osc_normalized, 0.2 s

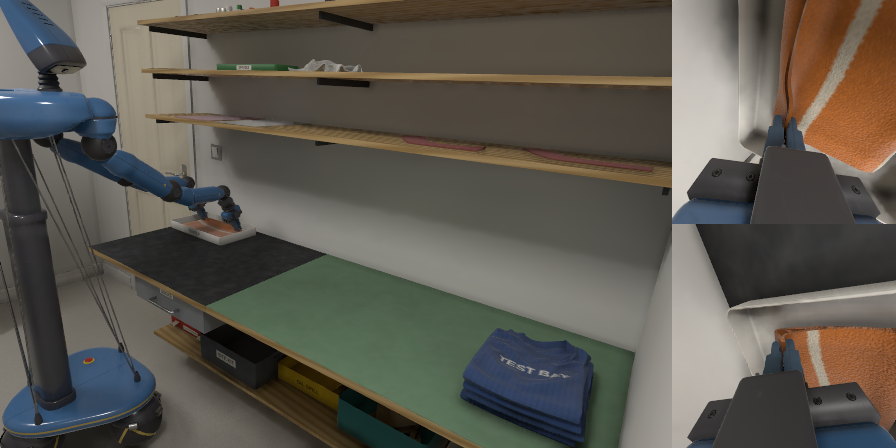R 769 -144 41, 40 0 -91, -91 1 -40, 7. L 774 143 42, 40 -1 -92, -91 1 -40, 7. Base. Camera -681 -1823 758, 77 56 -30, 60 -80 4

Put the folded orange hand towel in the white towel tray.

[0.018, 0.004, -0.008, 0.000, 0.000, 0.000, 0.33, 0.006, 0.001, -0.013, 0.000, 0.000, 0.000, 0.32, 0.000, 0.000, 0.000]
